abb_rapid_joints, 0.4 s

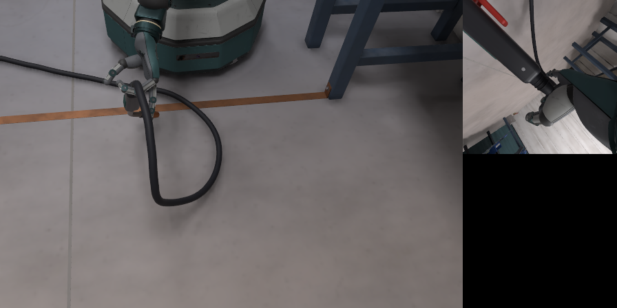R joints 20 33 121 -41 -104, 626 -250 364, 54 -82 -19, 72 56 -42, 55, tips 15 16 124, 25 136 105, 5 37 107. Torso joints 21. Base. Camera 1323 -225 1102, -54 20 -81, 22 97 10
MoveAbsJ [20.5,33.3,120.8,-40.5,-103.9], vmax, fine, tool0;
g_MoveTo 55.1;
Set_thumb [15.1,16.0,124.3];
Set_index [25.1,135.7,105.3];
Set_middle [5.1,36.5,107.4];
Set_torso [21.0];
Set_base [0.0,0.0,0.0];

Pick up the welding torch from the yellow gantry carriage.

MoveAbsJ [20.3,32.9,120.8,-39.9,-103.2], vmax, fine, tool0;
g_MoveTo 54.5;
Set_thumb [15.2,15.9,124.3];
Set_index [25.0,135.9,105.2];
Set_middle [5.2,34.5,106.0];
Set_base [-6.8,0.0,0.0];
